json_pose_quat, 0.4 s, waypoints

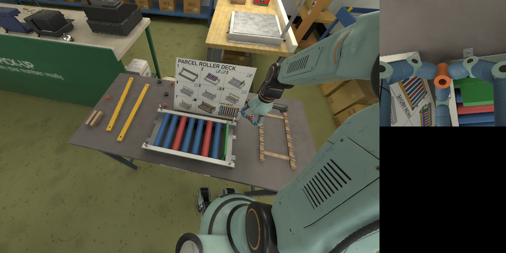R 390 -81 122, 1 -1 -100, -64 77 -1, 13, tips 0 -15 132, 13 7 132, -12 6 132. Base. Head 1 60. Camera 40 211 645, 50 1 -87, 2 -100 0
{"arm": {"position": [0.390, -0.081, 0.122], "rotation": [0.001, -0.340, 0.940, -0.006], "gripper": 0.013, "thumb": [0.000, -0.015, 0.132], "index": [0.013, 0.007, 0.132], "middle": [-0.012, 0.006, 0.132]}, "base": [0.000, 0.000, 0.000], "head": [0.018, 1.050]}

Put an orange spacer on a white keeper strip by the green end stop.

{"arm": {"position": [0.402, -0.015, 0.136], "rotation": [0.003, -0.389, 0.921, -0.001], "gripper": 0.000, "thumb": [0.000, -0.012, 0.129], "index": [0.006, 0.004, 0.128], "middle": [-0.006, 0.003, 0.128]}, "head": [0.015, 1.049]}
